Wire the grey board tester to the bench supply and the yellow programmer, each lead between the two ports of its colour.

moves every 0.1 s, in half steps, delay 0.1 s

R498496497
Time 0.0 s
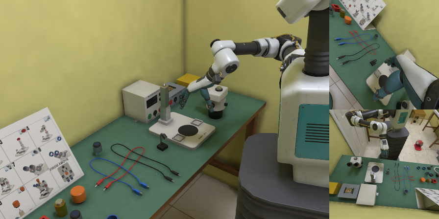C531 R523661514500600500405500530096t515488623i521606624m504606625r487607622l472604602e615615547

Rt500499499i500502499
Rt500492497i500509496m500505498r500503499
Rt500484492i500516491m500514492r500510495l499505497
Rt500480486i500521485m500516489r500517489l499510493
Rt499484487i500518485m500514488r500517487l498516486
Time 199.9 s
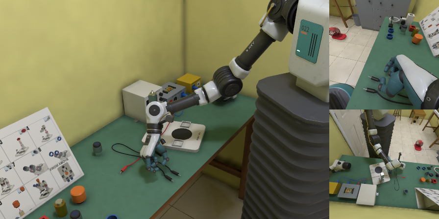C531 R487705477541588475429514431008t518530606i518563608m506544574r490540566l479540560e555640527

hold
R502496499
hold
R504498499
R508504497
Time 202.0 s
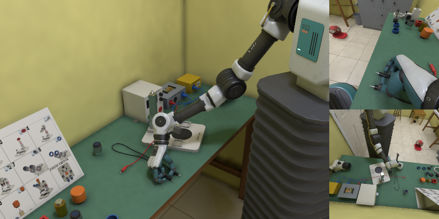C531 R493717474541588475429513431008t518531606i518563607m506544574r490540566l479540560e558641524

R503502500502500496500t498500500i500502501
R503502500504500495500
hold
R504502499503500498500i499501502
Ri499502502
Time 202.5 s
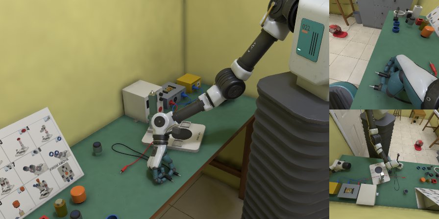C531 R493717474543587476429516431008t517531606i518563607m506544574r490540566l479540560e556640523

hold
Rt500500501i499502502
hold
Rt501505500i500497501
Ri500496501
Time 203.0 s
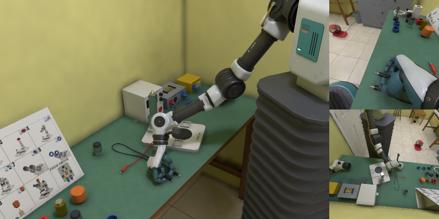C531 R493716474543587477429516431006t517532607i518562608m506544574r490540566l479540560e556640523

Ri500495500
Rt500498500i501495500
R506502501i501495500
Ri501495500
Rt500503498i500498498r500500499l500500499
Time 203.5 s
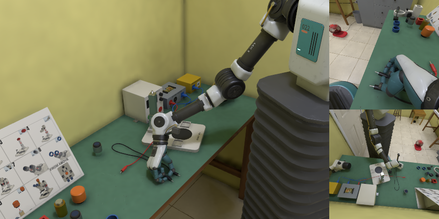C531 R493717474543587477429517431003t518532607i519556608m506544574r490540566l479540560e556640523

Rt500508496i500496496m500500497r500500497l500500497
Rt501511495i501493495
R503500500502500499500t501509496m500500497r500500497l501500497
Rt501510496i502491496m500500497r500500497
R503490500498500501500m500500497r500500497l501501498
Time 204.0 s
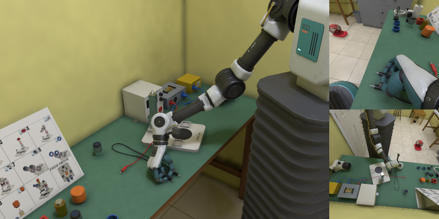C531 R493717474543587477430517431001t518534606i519556607m506544570r490540562l479540556e556640523

R504476502495500506500m500500497r500500497l500501498
R504458502488500514500t500508496i500492495m500500497r500500497l500500498
R507448503483500517500t500504498i500495497m500500497l500500498
R506454501486500515500t500503498m500500497r500501498l500501498
R504468499490500510500t500504498m500500497l500501498
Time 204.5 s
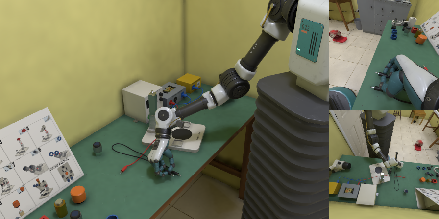C531 R494709475536588469429504430000t518534606i519556608m506544566r490540558l479540553e562643528

Rt500504498i500496497m500501498r500501498
R502494499r500501499l500501499
hold
Rr499502499
hold
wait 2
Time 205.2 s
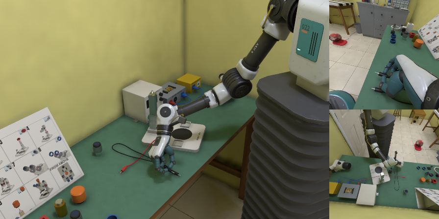C531 R494707474533588466428500430001t517534606i519556608m506545563r490543556l478542551e565643530

R501498502
hold
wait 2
R495486503500496500500t501506497i502493496r500500501l501499501
R485472510500490500500t501510495i502490493
R469448522500482500500i502489493
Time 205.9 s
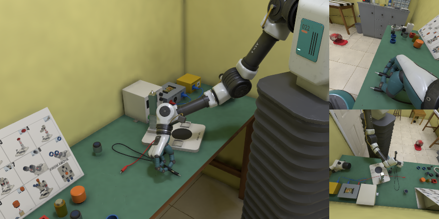C531 R493705475534588467430500429001t518534606i519556608m506545563r490543556l478542551e564643531

R457432530500474500500t501511495r500500499
R450414540501470502500l500501499
R447406547501468502500i501489493
R451402552501468502500
R456404555502468503500
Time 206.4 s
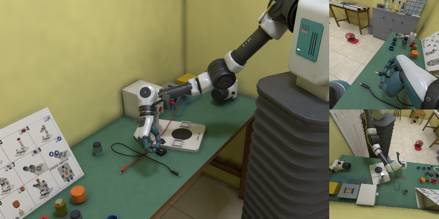C531 R480685487540589477450500413001t518535606i519556608m506545563r490543556l478542551e546631533

R464408560505466507500
R470414565508464511500
R480432565512466514500
R489448564514466517500
R495462559515466518500
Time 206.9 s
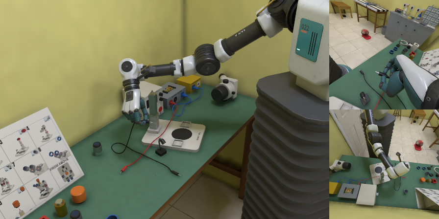C531 R473667503535593495478503403001t518535606i519556608m506545563r490543556l478542551e535618537

R497470558517466520500
R498476556515468518500
R496476557515468518500
R496476557515468518500
R499478557518466519500
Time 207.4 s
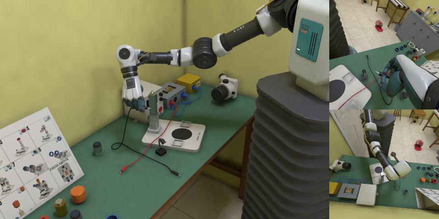C531 R470661519517597516505515401001t518535606i519556608m506545563r490543556l478542551e533614542

R499478557520466518500
R496478557519468516500
R493478556516468516500
R493478556516466516500
R493478556519466516500
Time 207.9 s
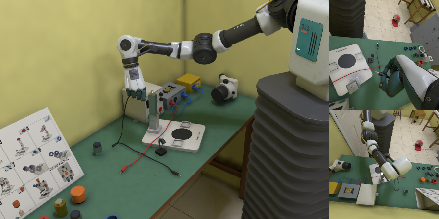C531 R467656535496595532529532410001t518535606i519556608m506545563r490543556l478542551e534612547

R493478556519466516500
R494476558518466515500
R494478558519466513500
R494480558519466513500
R496484557518466512500
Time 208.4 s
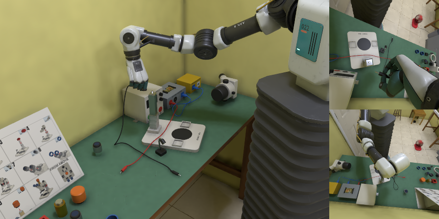C531 R464652548475588541547548426001t518535606i519556608m506545563r490543556l478542551e536610553

R504486554516464508500
R512492552515462504500
R522500548513462501500
R529506545512462496500
R536512543513460494500
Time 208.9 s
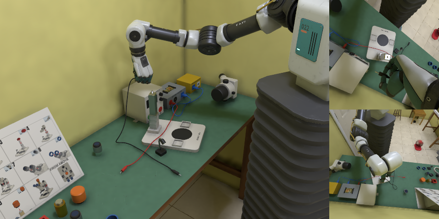C531 R465651562457581541564559451001t518535606i519556608m506545563r490543556l478542551e541609561

R542516542511462492500
R544522535509462489500
R546526534509462489500
R546532527509462489500
R544538521509462489500
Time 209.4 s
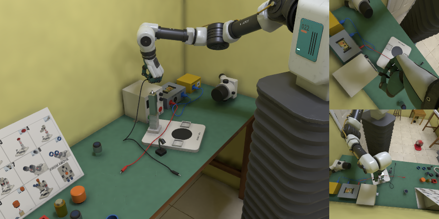C531 R475657571451581532581556482001t518535606i519556608m506545563r490543556l478542551e551608570

R541546513508462490500
R537552511507460493500t501512495i503487492r500501500
R533560506505460494500t501511495i502488492
R530566504507460495500t501513494i503486491
R526572502506460498500t501510495i502488492m500500499
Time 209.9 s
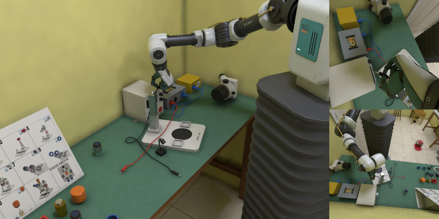C531 R484671574448583520585550514001t517535607i520556608m506545563r490543556l478542551e560609577

R520578501506460501500
R514582502506460501500t501511495
R509582506505460504500t502512494i503487491
R507584510505460504500t502514493i504485490
R506578513506462505500t502517491i504483488
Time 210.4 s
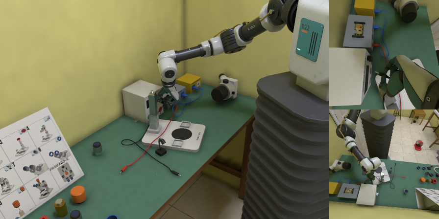C531 R487692575442582504574550545001t518535607i519556608m506545562r490543556l478542551e568615576

R503548508505476504500t502519489i504482486
Rt503521487i505480484
Rt503523485i505478482
R500496497500500500500t502520488i504481485r500500499
Rt501515492i503485489m500501499r500501498l500500499
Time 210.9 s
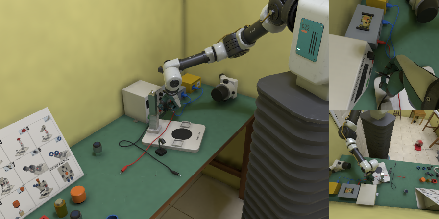C531 R488700577441580498566550557000t518535607i519555608m506545562r490543556l478542551e571619574

Rt501511495i502488492
Rt501510495
Rm500500501r500500501l500500501
hold
hold
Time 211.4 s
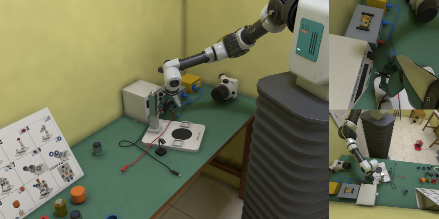C531 R488701577441580498565550557001t517535607i521555608m506546562r490544555l478542550e571619574

R499524506502488503500
R498550511503478505500
R502552510504478502500t502512494i501488491r500499500
R500532507504484502500t502514492i501485489
R500512503t502514493i502486490
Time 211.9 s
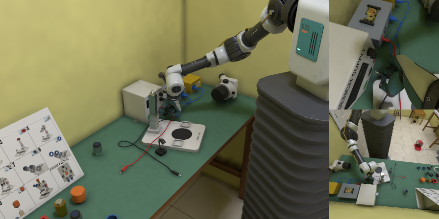C531 R487710579440579491556550566001t518535607i519555608m506546562r490543556l478542551e572623571

Rt501511495i502489492
Ri502489492
hold
hold
R500498497498500497500
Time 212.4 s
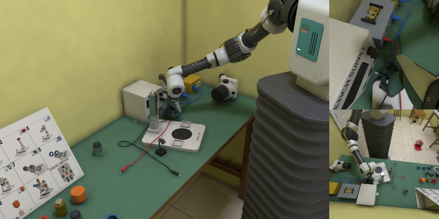C531 R487710579439579491555550567001t517535607i522555608m506546562r490543556l478542551e572623571

R499498498494500495500
R497498502489498491500
R496498505485496486500
R496498505484496484500
R495498503484496484500
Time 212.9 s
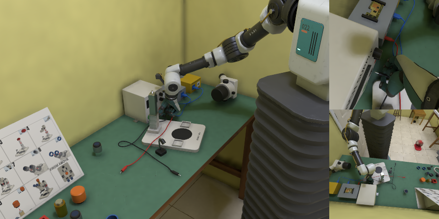C531 R487711579447583482559551563001t517535607i522555608m506546562r490543556l478542551e568622570

R497498502488496486500
R497496500491498491500
Rt503511495
R502496499499500498500
hold
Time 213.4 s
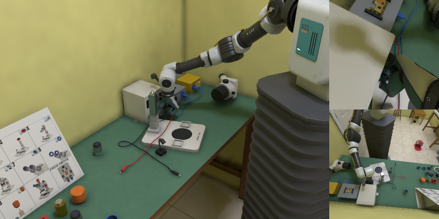C531 R486711580454585476561551560001t518535607i522555608m506546562r490543556l478542551e564622568

hold
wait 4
R498496501
R497496502
R495496503
R495498503
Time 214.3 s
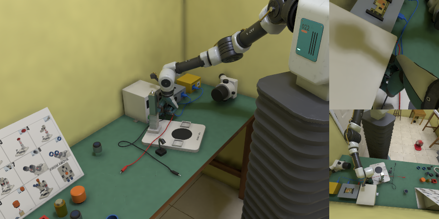C531 R486711580454585476561551560001t518535607i522555608m506546562r490543556l478542551e563622568

R494496502
R494496502t504513493i500487491
Rt504515492i500485489
Rt505517490i502484487
Rt504519489i503482486
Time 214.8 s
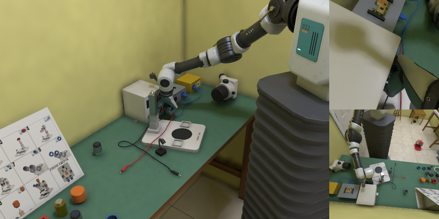C531 R485711581454585476562551560001t518535606i519555608m506546562r490543556l478542551e562622567

Rt504521487i504480484
R502496499t503523486i505479483
hold
hold
hold
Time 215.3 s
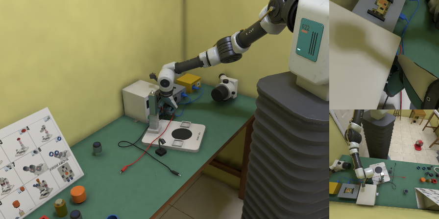C531 R485711581454585476562551560000t519536606i519555608m506546562r490543556l478542551e562622567

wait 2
R498496501500502500500t503518490i504482486r499501499
R493494505499504498500t503514493i504485489m500500499l500500499
R489492508498506497500
R485492510498510497500t503517491i504483487l501500500
R485492510497512495500t503520488i505481484m500500501
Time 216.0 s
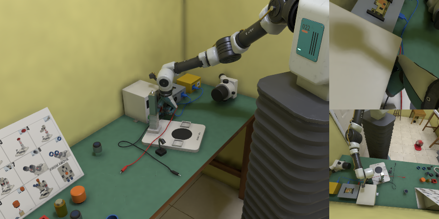C531 R484711581454586476564550558000t519536606i519556608m506546562r489544555l477542550e559622565

R485492510497510495500t504522486i506478482r500500501
R485492513498508497500t505524484i506476479
R483492514499506498500t505527479i507475478
R485490513500504500500t505527480
R485490513500504500500
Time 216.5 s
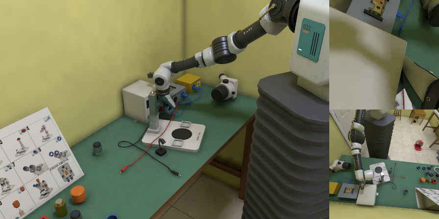C531 R483711582456587477571549551000t515537605i518556608m506546563r490544556l478542551e555621563

hold
hold
R487492509
R485492510
hold
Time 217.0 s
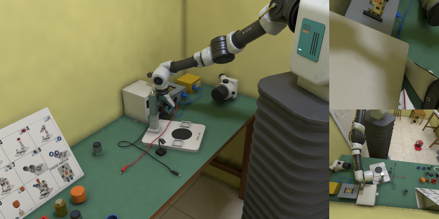C531 R483711582456587477572549549000t513538605i518558608m506546563r490544556l478542551e554620562

hold
R491492504
hold
hold
hold
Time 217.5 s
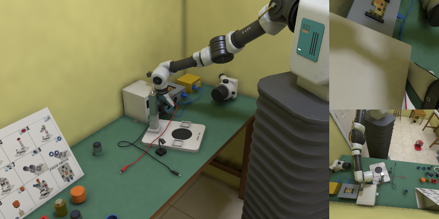C531 R482711583456587477572549549000t513538605i518558609m506546563r490544556l478542551e553620562

hold
hold
hold
hold
R486492508499504498500
R481490508498510497500
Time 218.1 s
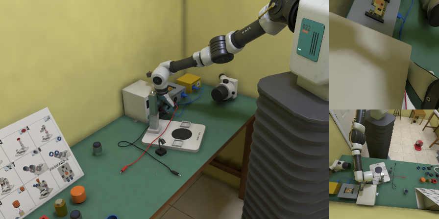C531 R482711583456587477572549549000t513538605i518558608m506546563r490544556l478542551e553620562

R481490508497514495500
R488492504495512493500t508523482i505478482
R488492504495506493500t509521486i504482487
R485486506t509517490i502488496m500499501r500499500l500499501
Rt509514492i502490499r500499501
